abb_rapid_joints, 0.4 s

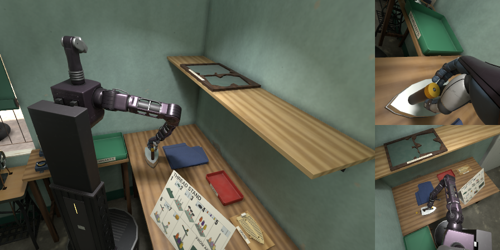R joints 63 77 -120 101 -43 21 81, 300 -290 139, -1 0 -100, 30 96 -1, 32, tips 13 17 105, 20 61 105, 6 61 106, -8 34 55, -18 33 50. Torso joints 875. Base. Camera -794 -709 1048, 84 15 -51, 22 -97 8
MoveAbsJ [63.4,76.7,-119.6,101.1,-43.1,21.0,80.8], vmax, fine, tool0;
g_MoveTo 31.5;
Set_thumb [12.6,17.0,104.8];
Set_index [19.6,61.3,105.1];
Set_middle [5.6,60.8,105.6];
Set_ring [-8.5,34.1,55.5];
Set_little [-18.1,32.7,50.2];
Set_torso [875.2];
Set_base [0.0,0.0,0.0];

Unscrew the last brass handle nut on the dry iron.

MoveAbsJ [57.7,79.8,-122.9,116.6,-25.4,-25.0,98.5], vmax, fine, tool0;
g_MoveTo 32.0;
Set_thumb [12.5,17.1,104.8];
Set_index [19.6,61.4,105.1];
Set_ring [-8.5,34.2,55.5];
Set_little [-18.0,32.7,50.3];
Set_base [0.0,0.1,0.0];
